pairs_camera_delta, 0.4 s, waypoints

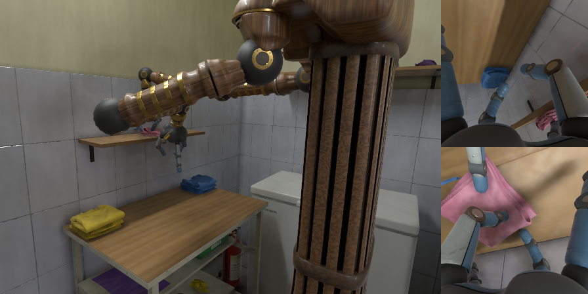R -401 -103 1418, -2 98 17, -99 -5 12, 36, tips 0 -28 179, 144 0 160, 0 28 179, -146 0 157. L -257 27 1313, -28 75 60, -87 7 -49, 40, tips 0 29 179, 145 0 159, 0 -30 179, -146 0 157. Base. Camera 592, 3 -98 -17

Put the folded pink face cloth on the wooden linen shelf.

R: position x=+0 y=+0 z=+0 grip=-13 thumb thumb_x=+0 thumb_y=+8 thumb_z=+0 index index_x=+2 index_y=+0 index_z=-2 middle middle_x=+0 middle_y=-8 middle_z=+0 ring ring_x=+0 ring_y=+0 ring_z=+0 | L: position x=+0 y=+1 z=+0 rotation rx=-0.7 ry=+0.0 rz=-0.4 index index_x=+1 index_y=+0 index_z=-1 middle middle_x=+0 middle_y=-1 middle_z=-1 ring ring_x=+6 ring_y=+0 ring_z=+5
